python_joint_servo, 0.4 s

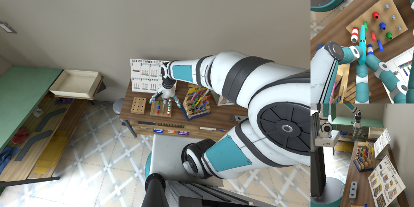R joints -27 -3 131 1 51 28, 386 169 264, 0 2 -100, 100 -4 0, 7, tips 0 -12 146, 89 -29 145, 6 9 146, -7 9 146, -96 -31 142. Torso joints 693. Base. Camera 8 194 844, 51 5 -86, 10 -99 0
arm.servo_j([-0.464, -0.047, 2.284, 0.021, 0.896, 0.495])
arm.gripper.move(0.007)
arm.move_thumb(0.000, -0.012, 0.146)
arm.move_index(0.089, -0.029, 0.145)
arm.move_middle(0.006, 0.009, 0.146)
arm.move_ring(-0.007, 0.009, 0.146)
arm.move_little(-0.096, -0.031, 0.142)
torso.move(0.693)
base.move(0.000, 0.000, 0.000)

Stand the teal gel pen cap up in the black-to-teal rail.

arm.servo_j([-0.175, -0.159, 2.302, 0.003, 1.002, 0.126])
arm.gripper.move(0.000)
arm.move_thumb(0.000, -0.003, 0.141)
arm.move_index(0.090, -0.029, 0.145)
arm.move_middle(0.002, 0.003, 0.142)
arm.move_ring(-0.002, 0.002, 0.142)
